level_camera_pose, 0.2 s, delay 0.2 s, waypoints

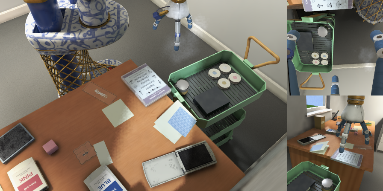R 119 618 727, 0 100 0, -5 0 100, 142, tips 0 -82 147, 71 41 147, -71 41 147. Camera 819, 0 82 57, 100 0 0
R530655432500600500495500600142t500500500i500500500m500500500

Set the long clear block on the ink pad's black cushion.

R529655431499600501500499600129t500512500i490494500m510494500
